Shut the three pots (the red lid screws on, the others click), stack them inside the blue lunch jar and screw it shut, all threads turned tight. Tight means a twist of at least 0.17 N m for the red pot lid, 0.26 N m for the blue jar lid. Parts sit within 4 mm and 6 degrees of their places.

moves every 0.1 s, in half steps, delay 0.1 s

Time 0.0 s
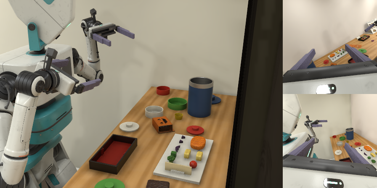C522 R449587519536517592583539460128e404646442 L478580617567515427426510434128e435644676

hold
L501516494502504503500
L503540485508508507460
L508570471514514514460
L510598461519518518460
L509614457523522520464
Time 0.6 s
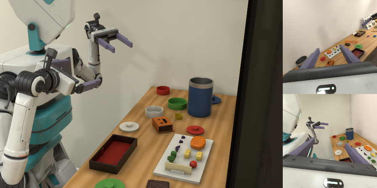C522 R449587519536517592583539460128e404646442 L479591613560525424420509440077e433647674

L508618455526524520500
L509618457526524520500
L509618460528522519500
L509618460529522518500
L509618460528522516500
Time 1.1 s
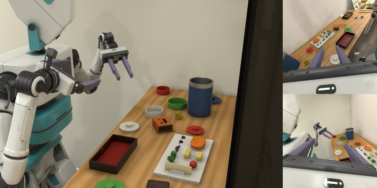C522 R449587519536517592583539460128e404646442 L482623601535553423408506462052e427654670

L510616461530522515500e503474523
L511612463530522512500
L509596470526520510500
L508574478521514507500
L507546487512508503500
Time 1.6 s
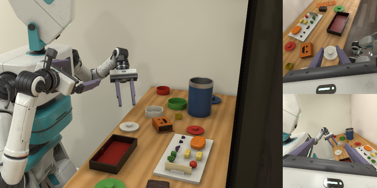C522 R449587519536517592583539460128e404646442 L484653591512574434401500483052e429648675

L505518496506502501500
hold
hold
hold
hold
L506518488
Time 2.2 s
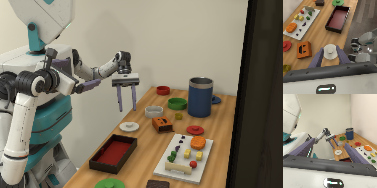C522 R449587519536517592583539460128e404646442 L484657590510577437401500485052e432645676

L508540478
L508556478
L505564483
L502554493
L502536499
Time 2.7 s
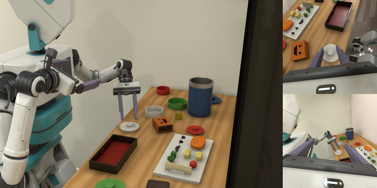C522 R449587519536517592583539460128e404646442 L486668585510577437401500485052e430649674

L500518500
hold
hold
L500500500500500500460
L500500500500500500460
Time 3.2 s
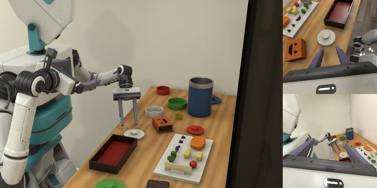C522 R449587519536517592583539460128e404646442 L486673585510577436401500485052e427651673

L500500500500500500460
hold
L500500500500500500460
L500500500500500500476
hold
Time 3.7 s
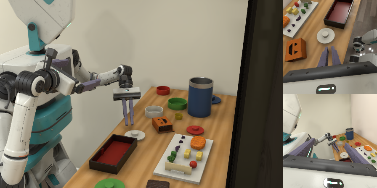C522 R449587519536517592583539460128e404646442 L486673585510577437401500485012e427651673

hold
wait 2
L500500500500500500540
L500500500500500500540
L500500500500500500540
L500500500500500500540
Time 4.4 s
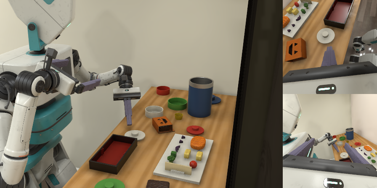C522 R449587519536517592583539460128e404646442 L486673585510577436401500485000e427651673

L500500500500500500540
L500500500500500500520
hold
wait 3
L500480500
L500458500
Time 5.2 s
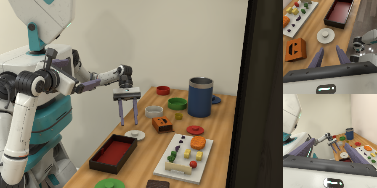C522 R449587519536517592583539460128e404646442 L486673585510577436401500485052e427651673

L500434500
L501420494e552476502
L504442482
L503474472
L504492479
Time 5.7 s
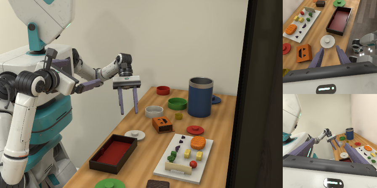C522 R449587519536517592583539460128e404646442 L486657583510577437401500485052e438646674

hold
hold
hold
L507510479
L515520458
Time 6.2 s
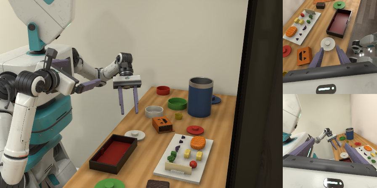C522 R449587519536517592583539460128e404646442 L487656581510577437401500485052e441645673

L521530443
L523538439
L519548447
L513552459
L508546478
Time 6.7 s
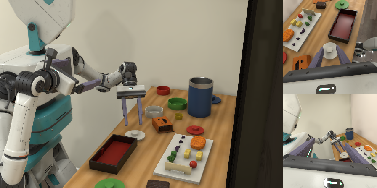C522 R449587519536517592583539460128e404646442 L492665567510577437401500485052e448650664

L503534495
L500518500
hold
hold
L500500500500500500460
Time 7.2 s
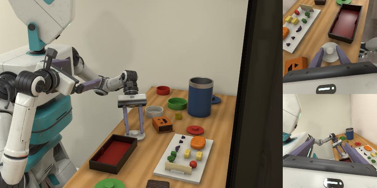C522 R449587519536517592583539460128e404646442 L493673564510577436401500485052e446653662

L500500500500500500460
L500500500500500500460
hold
L500500500500500500460
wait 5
L500482500
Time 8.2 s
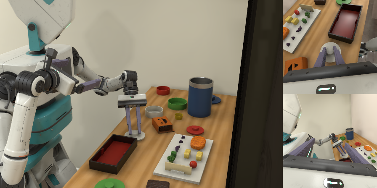C522 R449587519536517592583539460128e404646442 L493673564510577436401500485029e446653662

L500458503
L501430507500496500500e531484494
L505414519500492500500e534476498
L514426556500476500500e504468530
L523450597498460501500e459468561
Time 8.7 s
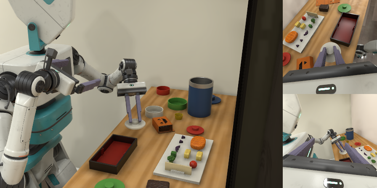C522 R449587519536517592583539460128e404646442 L494657567514577437402501480029e452650661

L526478617498452501500e424478568
L529496623500448500500e410494551
L530504624503448500500e410512528
L527506621501450502500e422522508
L522506602501458502500
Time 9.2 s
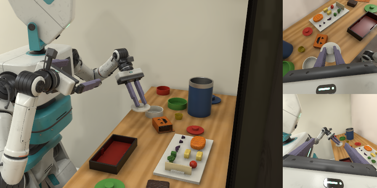C522 R449587519536517592583539460128e404646442 L501653599540576449421500438029e433647675

L517506576503468500500
L510504541503482500500
hold
hold
hold
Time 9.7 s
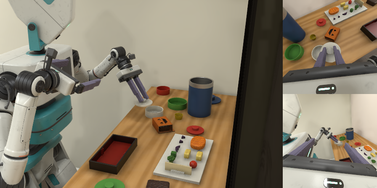C522 R449587519536517592583539460128e404646442 L504653613548577458435500424029e424650675

L525510516
L552522533
L564538541
L561548541502498499500
L540548527
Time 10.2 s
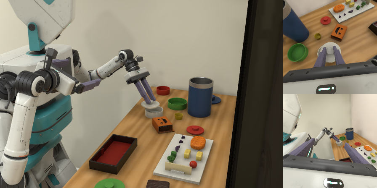C522 R449587519536517592583539460128e404646442 L514659619548577458434499425029e426649675

L516544510
L501536502
L497528500
L494534499
L493542501
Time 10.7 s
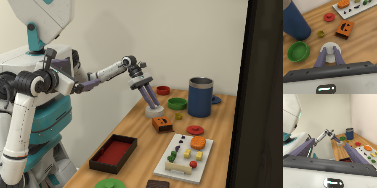C522 R448587519536517592583539460128e404646442 L518666622551575458435501424029e423652673

L493544501
hold
hold
L497522500502500506500
L498506501
L500502500502500503500
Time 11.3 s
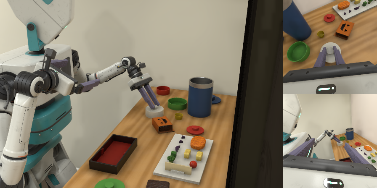C522 R448587519536517592583539460128e404646442 L518666622552574457435501424029e421653672

L500500500502500503523
hold
hold
hold
hold
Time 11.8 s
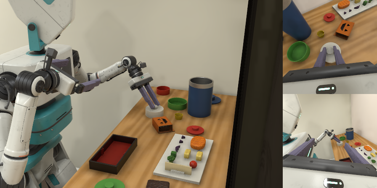C522 R449587519536517592583539460128e404646442 L518666622550575458435501424029e423652673

hold
hold
hold
R508524488491504502500 L500482500
R517550474482508504460 L497462500
R526576459474512506460 L486440501500504500500
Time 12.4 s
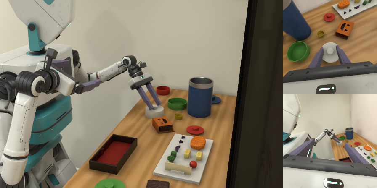C522 R450589518537520591582538458128e403645441 L518665622550576458435501424052e423651673

R534596450466516509460 L469426506499508498500
R539606443462518510500 L437434517499514498500e490498503
R538610439460518511500 L408454522498522501500e467516493
R537610437462520513500 L392474525498526501500e442514495
R536608439462520513500 L392488525498526501500e420500505
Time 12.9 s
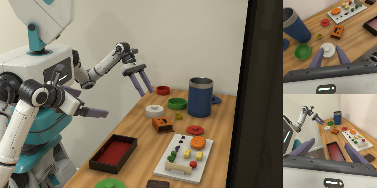C522 R459614504546548574573528437128e392646438 L505649625546575453428501431052e422650675

R536608439460520514460 L409496521498522501500e419486513
R536606439460520514460 L436500515498516501500e433478515
R534604437463518514464 L468502508498510501500e462484510
R531598440464518513500 L488500502
R526580449470516511500
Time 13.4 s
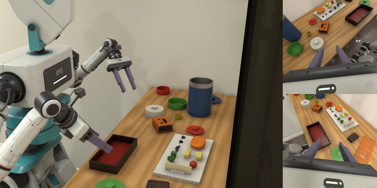C522 R468643488548576544557510419067e386643435 L485647630538574444417500444052e405647677

R518556465479512509500
R509530483
R503510495496502501500
Re504506505
R500498500500500500500
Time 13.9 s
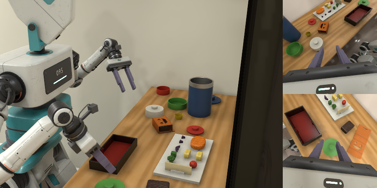C522 R473657479546585526550500413052e386642435 L485647630537574444417500444052e405647677

hold
R502502499
R505520491
R510540484
R509558483
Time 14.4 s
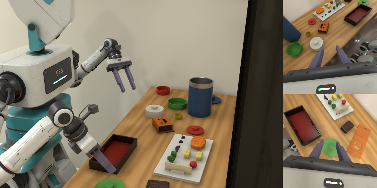C522 R473658479546585526550500413052e386643435 L485647630537574444417500444052e405647677

R507564487
R503554495
R500536500
R500518500
hold
